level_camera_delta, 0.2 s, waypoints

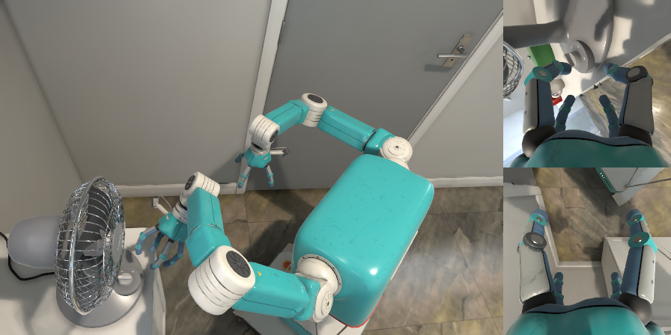R 141 992 705, 0 100 0, -62 0 -78, 126, tips 0 -73 123, 72 0 123, 0 72 123, -72 0 123. L -129 906 358, -51 63 -59, -19 58 79, 63, tips 0 38 123, 38 0 123, 0 -38 123, -38 0 123. Camera 982, 11 80 59, 99 -13 0

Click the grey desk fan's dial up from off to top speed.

R500499500 L485499505496493509501t500500500i500500500m500500500r500500500
